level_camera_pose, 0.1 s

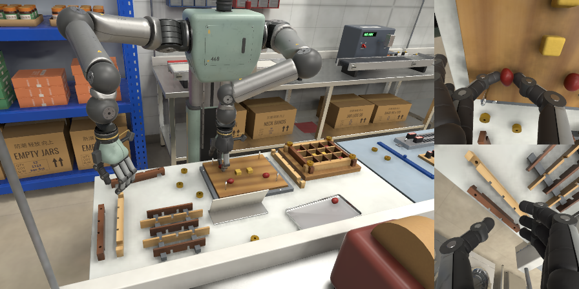R -276 540 685, 0 100 0, 93 0 -38, 36, tips 0 -27 145, 23 26 147, 0 26 147, -23 26 147. L 49 670 986, -1 100 4, 31 4 -95, 16, tips 0 18 145, 23 -87 141, 0 -16 147, -23 -87 141. Base. Camera 713, 2 50 86, 100 -4 0
R431635421500600500593500462036t500500500i500500500m500500500r500500500 L512668496499600504531504405016t500500500i500500500m500500500r500500500 B500500500

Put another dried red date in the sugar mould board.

L512668496499600504531504405001t500498500m500504499
